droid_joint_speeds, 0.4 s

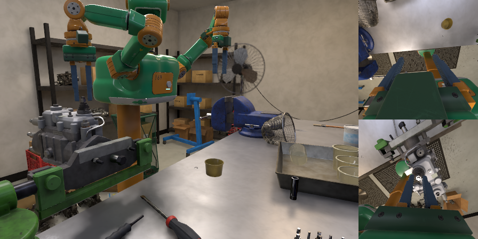R joints 114 5 62 121 -124 -98 77, 150 -376 285, 0 0 -100, -51 -86 0, 22. L joints 146 36 -110 90 -46 104 -128, 325 149 366, 1 0 -100, 0 -100 0, 80. Torso joints 936. Camera 747 -745 340, -57 80 -18, 82 58 0

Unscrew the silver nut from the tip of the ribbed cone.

[0.02, 0.00, 0.00, -0.02, -0.02, -0.01, 2.00, 0.72, 0.01, -0.01, 0.00, -0.02, 0.01, 0.02, -0.01, 0.00, -0.005]
